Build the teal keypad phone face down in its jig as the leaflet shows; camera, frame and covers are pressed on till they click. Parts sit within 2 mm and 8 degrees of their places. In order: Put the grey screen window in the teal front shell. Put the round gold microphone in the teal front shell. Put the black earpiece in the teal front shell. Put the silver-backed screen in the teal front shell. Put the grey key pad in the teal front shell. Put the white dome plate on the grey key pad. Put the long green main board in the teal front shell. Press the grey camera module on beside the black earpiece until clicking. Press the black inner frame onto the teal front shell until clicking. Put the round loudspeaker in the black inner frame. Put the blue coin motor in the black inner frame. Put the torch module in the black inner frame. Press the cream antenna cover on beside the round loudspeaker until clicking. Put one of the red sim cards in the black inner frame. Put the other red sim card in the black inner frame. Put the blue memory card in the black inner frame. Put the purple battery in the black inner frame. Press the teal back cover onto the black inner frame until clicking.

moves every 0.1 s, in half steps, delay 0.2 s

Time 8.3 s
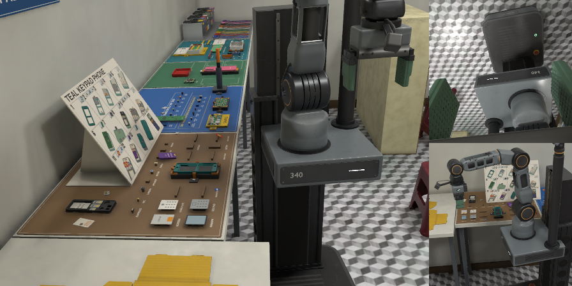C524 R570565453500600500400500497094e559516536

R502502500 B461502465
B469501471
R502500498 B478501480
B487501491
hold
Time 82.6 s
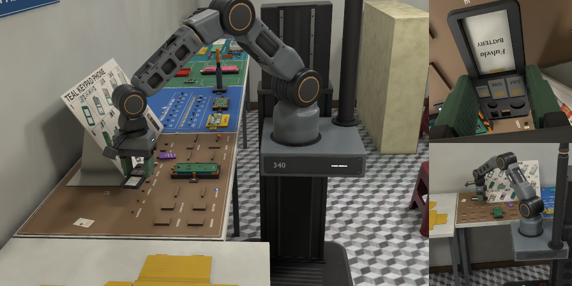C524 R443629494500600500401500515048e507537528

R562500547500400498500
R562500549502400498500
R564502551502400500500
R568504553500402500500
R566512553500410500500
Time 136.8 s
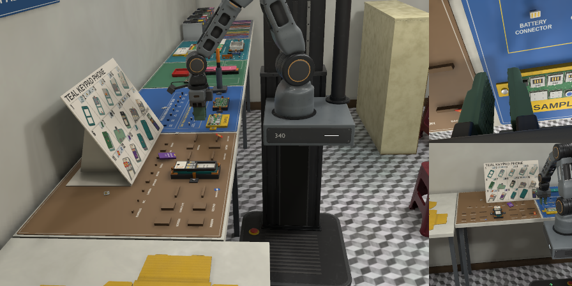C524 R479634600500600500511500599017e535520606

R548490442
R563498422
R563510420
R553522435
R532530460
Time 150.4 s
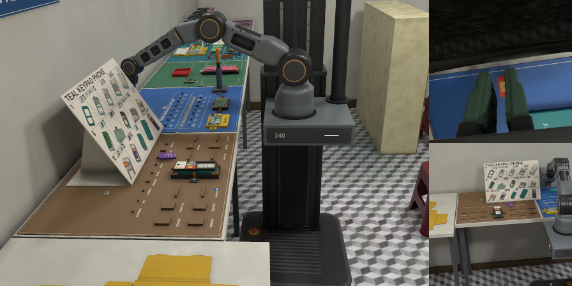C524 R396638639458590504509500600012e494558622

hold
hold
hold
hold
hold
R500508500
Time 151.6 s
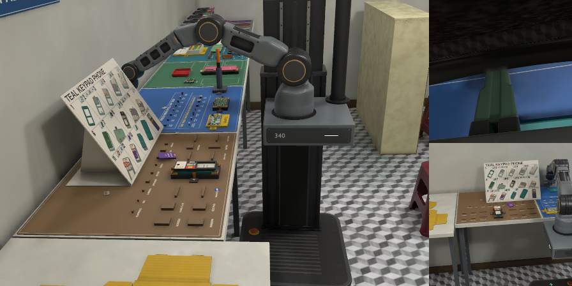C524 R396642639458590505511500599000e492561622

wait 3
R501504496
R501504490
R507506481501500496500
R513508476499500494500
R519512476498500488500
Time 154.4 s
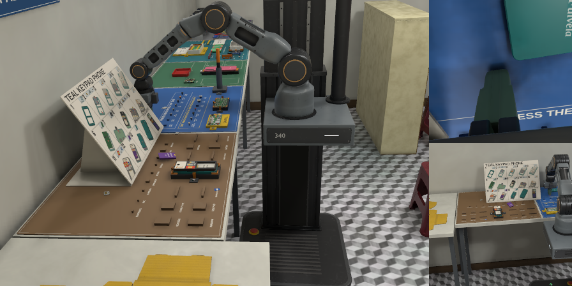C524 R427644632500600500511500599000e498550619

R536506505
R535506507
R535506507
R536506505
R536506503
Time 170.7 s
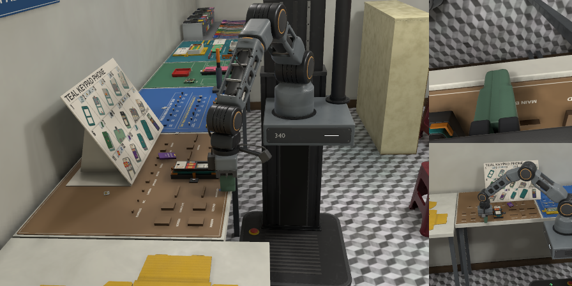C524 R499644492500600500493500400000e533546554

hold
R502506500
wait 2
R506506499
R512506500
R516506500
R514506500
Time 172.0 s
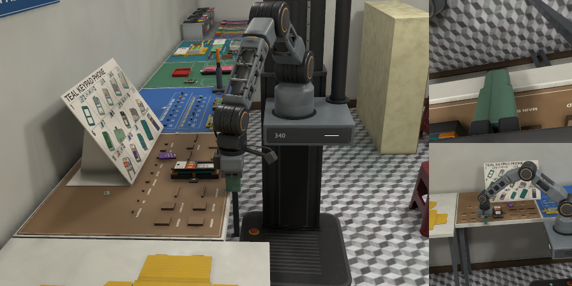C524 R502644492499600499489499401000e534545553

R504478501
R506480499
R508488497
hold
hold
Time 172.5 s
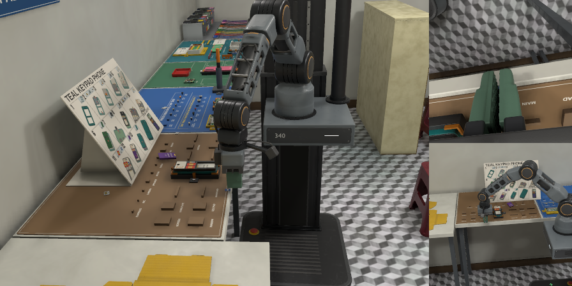C524 R503641492500600499489499401008e535543555

hold
hold
hold
R500514502502498500500
R499526504
R500524502
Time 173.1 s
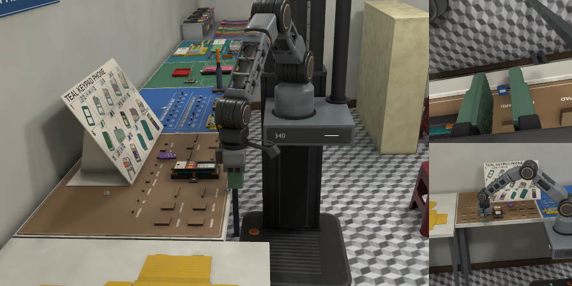C524 R504640491500600499489499401020e536543555

R500514502
R500508500
hold
hold
hold
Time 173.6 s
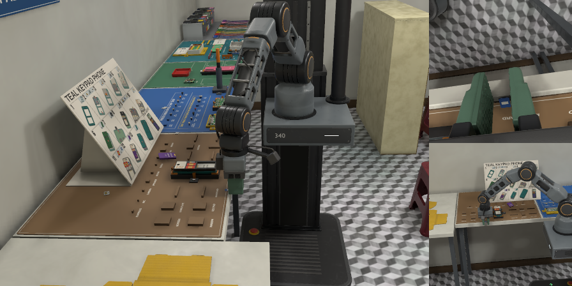C524 R504645492500600500490500401020e535545553

hold
R500500500500498500489
hold
hold
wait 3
R500490500
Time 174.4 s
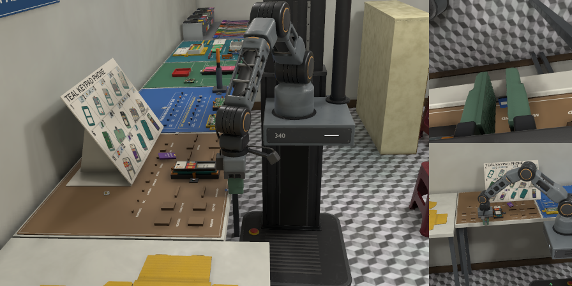C524 R504645492500600500491500400010e535545553

R500474500
R492452511
R476436529500502500500
R456440553
R437462574
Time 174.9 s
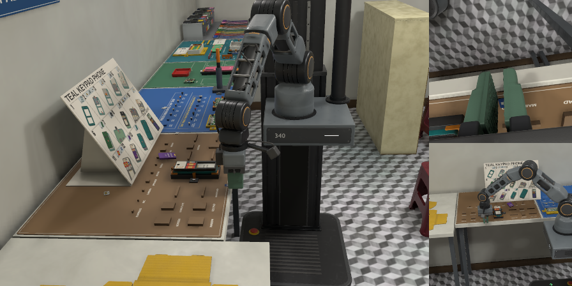C524 R504640493500600500491500400010e536542555

R430486587
R428498587
R435504580500502500500
R445510565
R461516547
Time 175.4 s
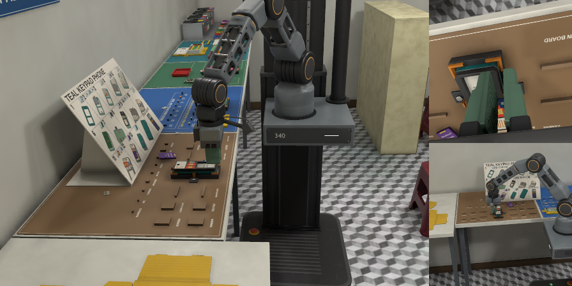C524 R488631511500600500490500401010e531534567

R478522525
R493520509
hold
R500502500
hold
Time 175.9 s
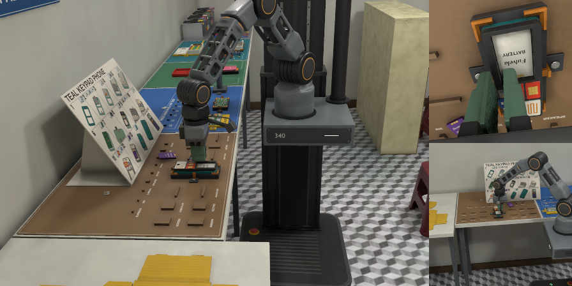C524 R480635522500600500489500401010e527535571

hold
hold
R500504500
R500508500
R500508500
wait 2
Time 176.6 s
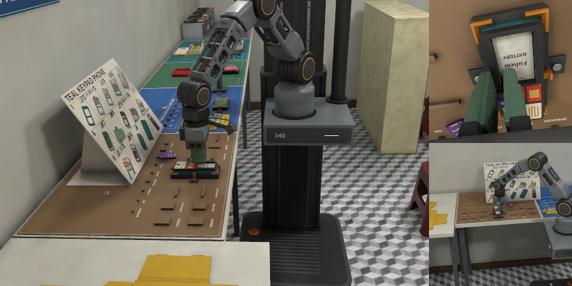C524 R480636522500600500489500401010e526535571

hold
hold
R500500500500500500506
hold
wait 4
R504494501
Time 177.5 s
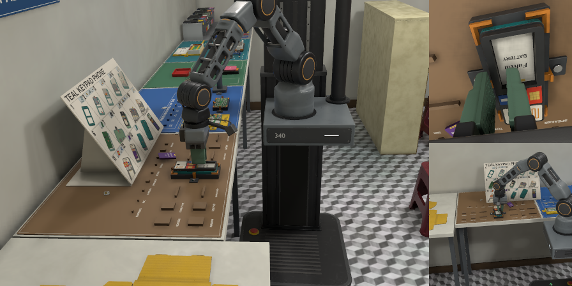C524 R480637522500600500489500401016e526535570

R508484499
R510482499
hold
hold
R500500500
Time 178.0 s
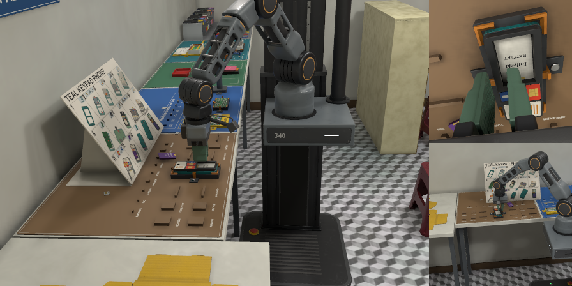C524 R481634522500600500489500401016e528534571

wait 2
R493492507500508500530
R484484514500520500500
R472484524500548502500
R466490530499574504500
R463496531499590506500
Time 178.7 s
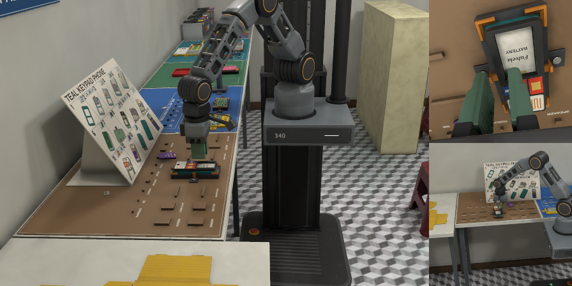C524 R480632523500600500482500402022e528533572

R465498532497596508500
R468498528495598507500
R470498528495598505500
R470500526493598505500
R470500526493598507500
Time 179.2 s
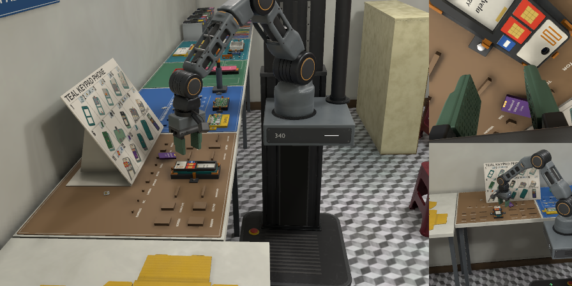C524 R471631531495600500418496442046e526532576

R470498526491598507500
R470500526491598507500
R470502526489598507500
R470504526487596506500
R470506528487596506500
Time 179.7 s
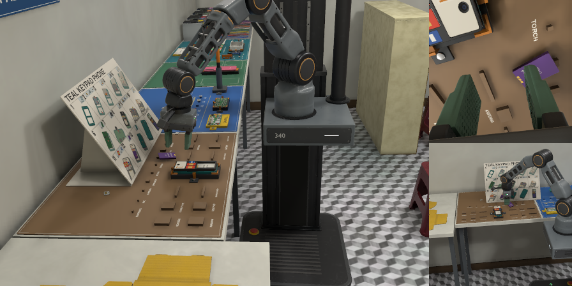C524 R463631538489599500404490527046e524532579

R468510528487592506500
R473518523487582506500
R479524517489566505500
R491526509494542503500
R496524501496520501500
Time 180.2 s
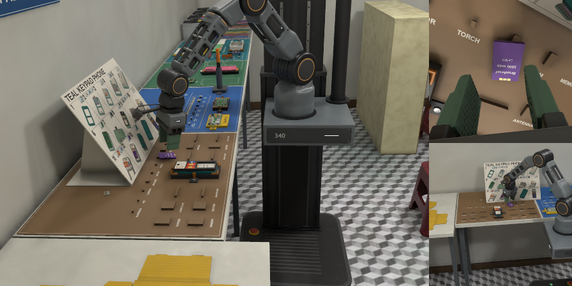C524 R455633545484599500456493590046e520533581

R500516500498508500500
R500506500500502500500
hold
hold
hold
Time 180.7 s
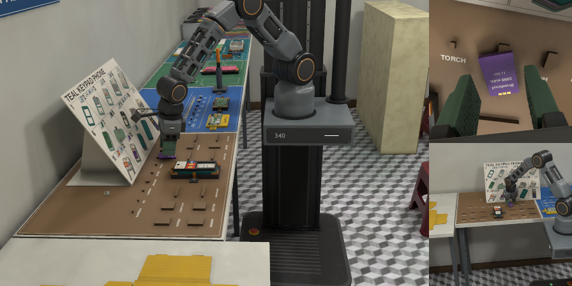C524 R454638546483598500476495597046e518535580

R500512500502500498500
R498522500503500496500
R498522500
R498512502
R500506502
hold
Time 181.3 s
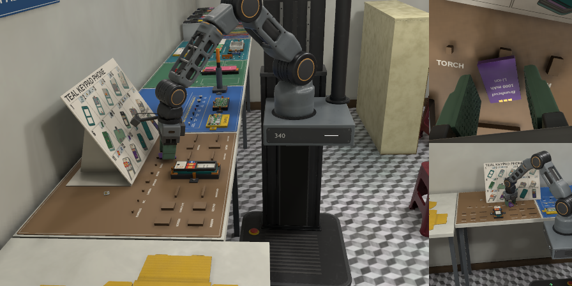C524 R453641546484599502475494597046e516537579

hold
hold
hold
R500500500502500500484
hold
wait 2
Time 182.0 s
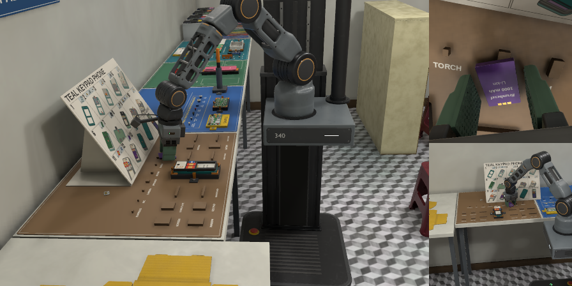C524 R453642546484599502476494597046e516538579

hold
hold
hold
hold
R500488498500494500496
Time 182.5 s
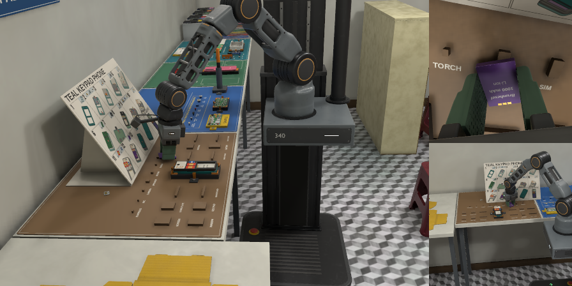C524 R453642546484599502475494597033e516538579

R500470498500484500500
R507456493500458502500
R519450480504426503500
R531456468506404503500
R538472461506396503500
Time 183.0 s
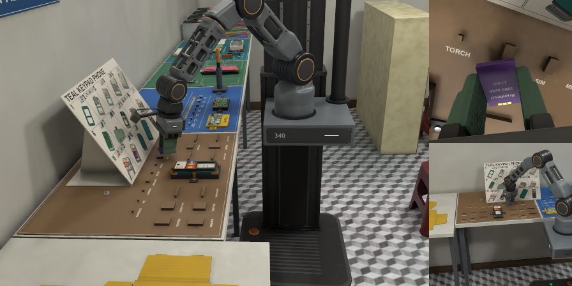C524 R454636545483599499455493589033e518535580

R540486459508392503500
R540494459508390503500
R542500461510390501500
R541502463510390501500
R541502463512392500500
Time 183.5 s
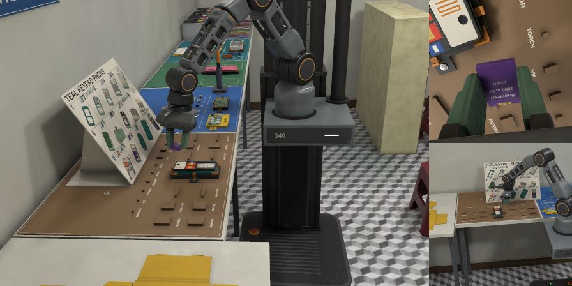C524 R464630535486598490402488515033e525530581

R542502461512392500500
R542502461512392500500
R544502462514392500500
R544504462514400498500
R544508462514410498500
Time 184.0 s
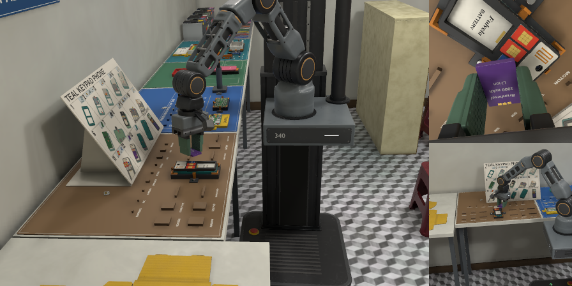C524 R475631525496600492433491426033e527531576

R535512468510434497500
R523518479504460499500
R511518491502482500500
hold
R500502500500500500500
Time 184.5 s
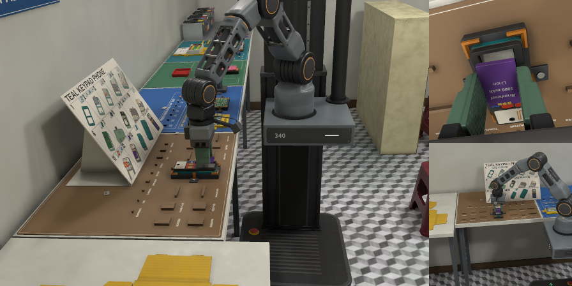C524 R484634517500600500488500401033e529534569

R500500500
hold
hold
R500504500500498500500
R498508500
R500508500
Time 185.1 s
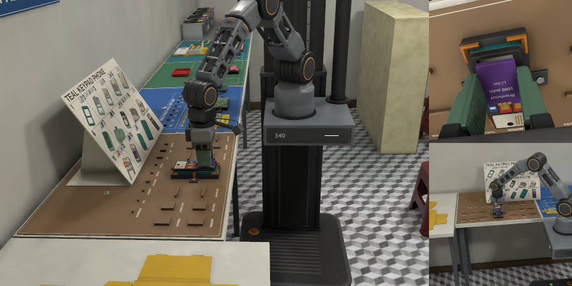C524 R484635517500600500489500401033e529535569

hold
hold
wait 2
R500502500
R500504500
R500504500
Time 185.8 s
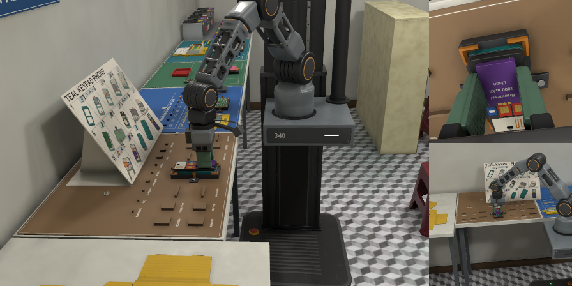C524 R484636517500600500489500401033e528535568

hold
hold
R500502500500500500510
R500502500500500500506
hold
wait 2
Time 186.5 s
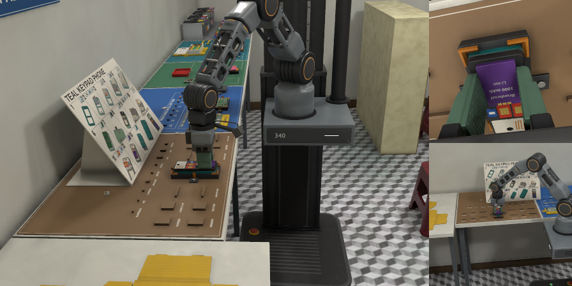C524 R484636517500600500489500401034e528536568

hold
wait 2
R500496500
R500492500
R500492500
hold
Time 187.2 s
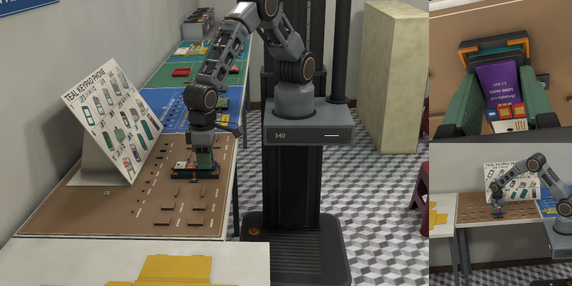C524 R484636517500600500489500401039e528536568

R500498500
R500500500500500500470
hold
R500500500
hold
hold
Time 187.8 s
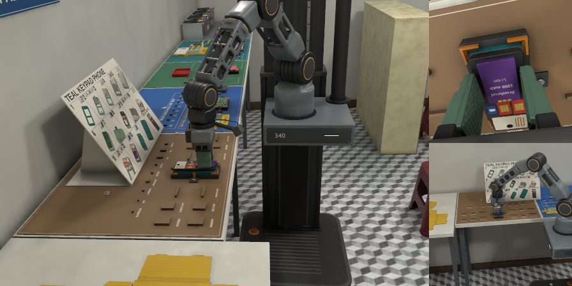C524 R484635517500600500489500401036e528535569

hold
hold
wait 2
R500504500
R500508500
R500512500
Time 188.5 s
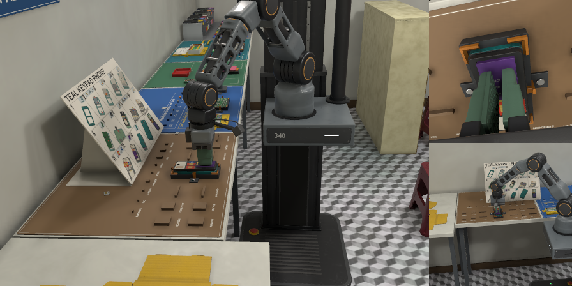C524 R484635517500600500489500401008e528535569

R500514500
R500518500
R500518500
hold
R500514500
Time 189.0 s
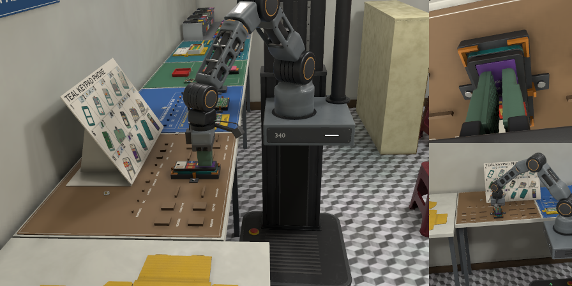C524 R484637517500600500489500401008e528536568

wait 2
R500504500
R500494500
R500484500
R500478500
hold
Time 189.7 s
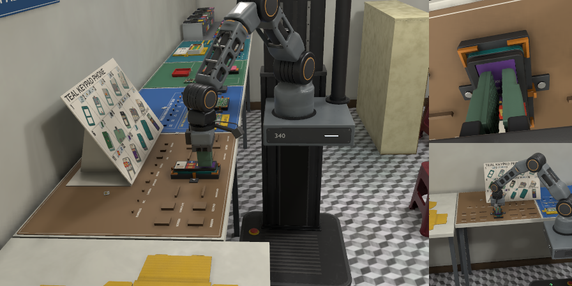C524 R484636517500600500489500401008e528536568

R500496500
hold
hold
R498486512500500500540
R494472527500500500540
R485470567500502500540
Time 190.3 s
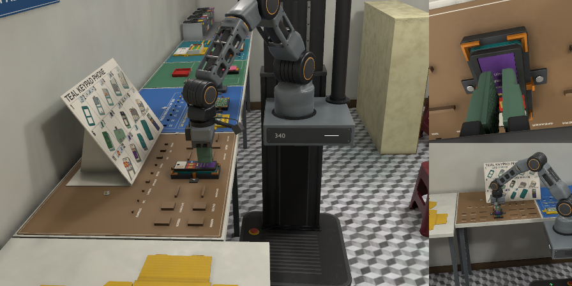C524 R484634517500600500490500401008e529535569

R478480600500500500540
R473490621500500500540
R472494627500500500536
R472498629
R472500629502500500500
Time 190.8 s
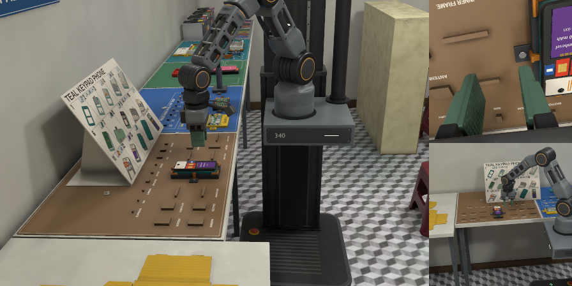C524 R479628539500600499489499401041e531527581

R472502629
R470500629
R470500631502506500500
R470500631502514500500
R468500629502528500500
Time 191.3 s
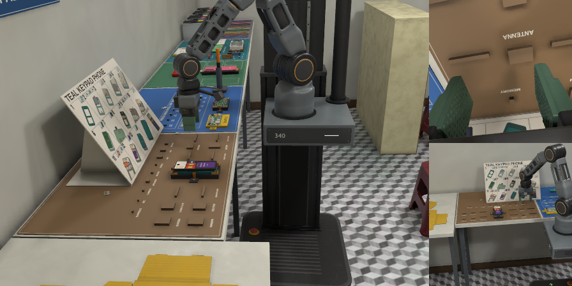C524 R472628573500600499489500401063e532523595

R464500628502544500500
R457502625502556500500
R447502622500562500500
R436500616500568500500
R424500611502570500500
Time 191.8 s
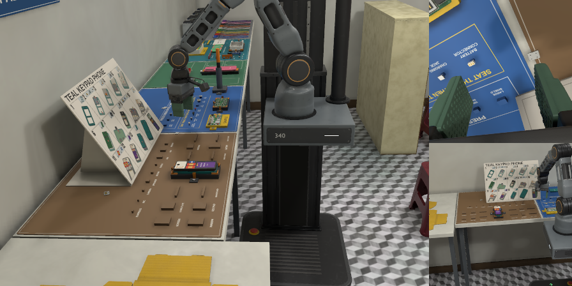C524 R463628605500600500455500411063e528523606

R413500601502572500500
R406502594502572500500
R399502587502572500500
R396504583502568500500
R394510578500564500500
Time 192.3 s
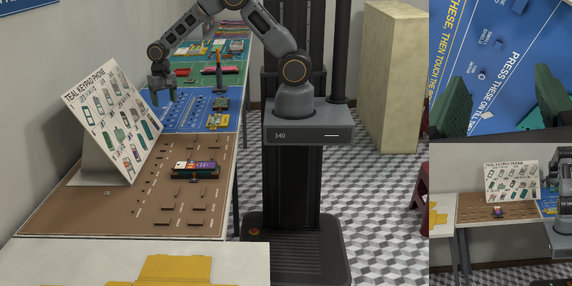C524 R442628632501600500411500454063e514532617

R397518573500558502500
R415532559502548502500
R437546544502536502500
R465546523500522502500
R485540508500510500500
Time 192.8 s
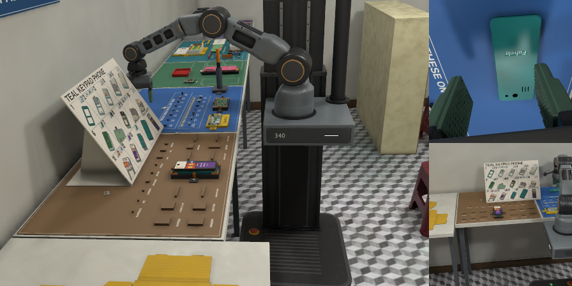C524 R418633650501600500400501503063e496555627

R498522500500504500500
hold
hold
hold
hold
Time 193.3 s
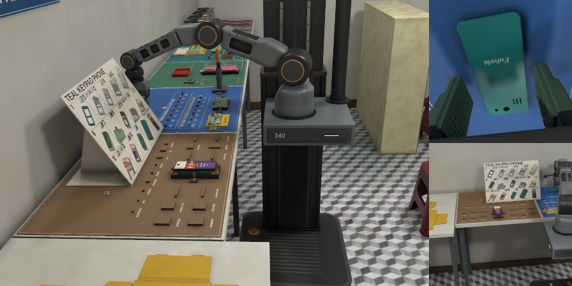C524 R415639652501600499401501510063e492565629

R500512500
R500522500502502500500
R500522500
R500512498
R500506500
hold
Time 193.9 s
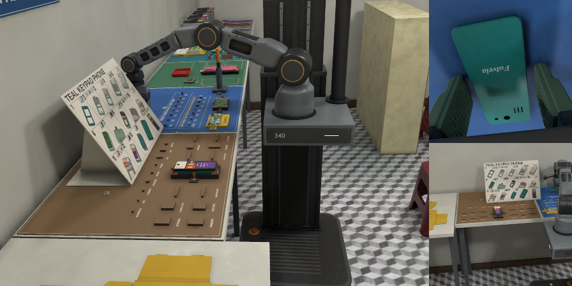C524 R415643652500600500401500511063e492566629

hold
hold
hold
R500498500500500500480
hold
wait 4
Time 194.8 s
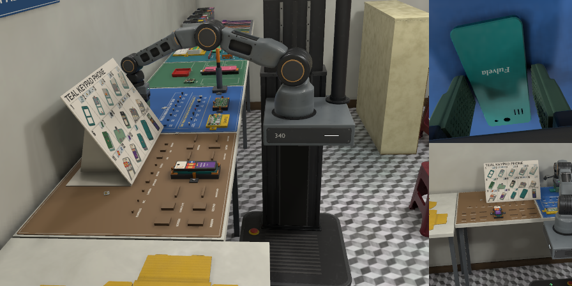C524 R415643652500600500401500511054e492566629

R500488500
R500468498500496500500
R517444490500490500490
R550432477500482500500
R584436463500476500500
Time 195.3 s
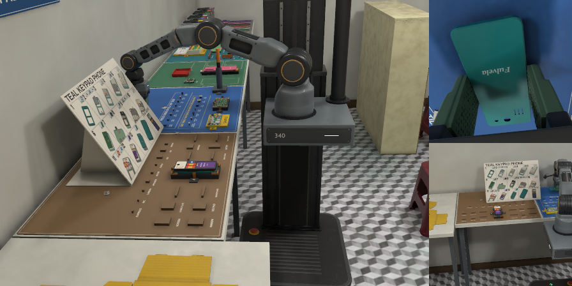C524 R415639652500600500400500509051e492565629

R607460452498472500500
R615484441498468498500
R614496431500464498500
R606500418500462498500
R592502402500460498500
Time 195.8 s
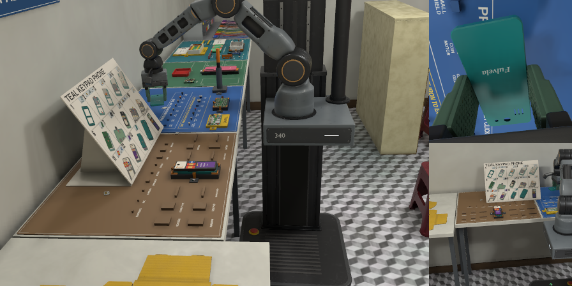C524 R439628641500600500401500485051e508539623

R574502389500460498500
R559500379498458500500
R546500373498458500500
R534500369498456500500
R526502366500456498500
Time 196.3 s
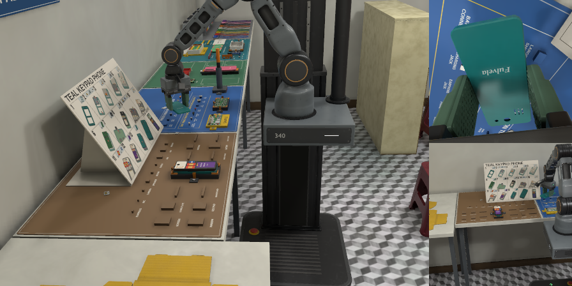C524 R459628614499600500413500451051e524525611

R523502364500456498500
R523500364498456500500
R523500364498458500500
R523500364498458500500
R523502364498460500500
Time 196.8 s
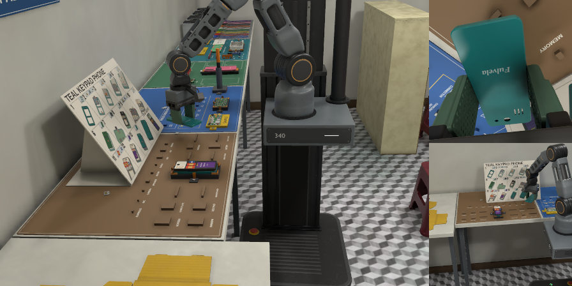C524 R466628580500600501438500422051e528524599

R523502364498462500500
R523502364500462500500
R523502364500464500500
R523506364498468500500
R521512374498472500500
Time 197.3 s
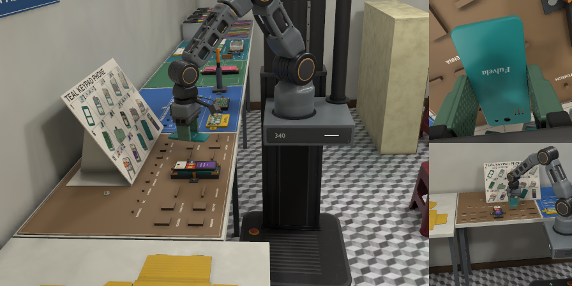C524 R472628545500600501468501405051e528527585

R519518392500478498500
R513524421500484498500
R506530456498492500500
R502526484498496500500
R501514496
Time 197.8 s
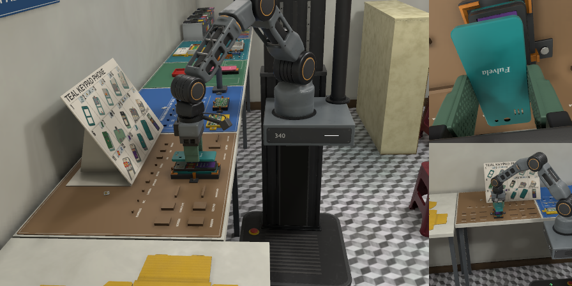C524 R476632519500600501488501401051e526535570

hold
hold
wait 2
R500504500
R502508500
R502508498
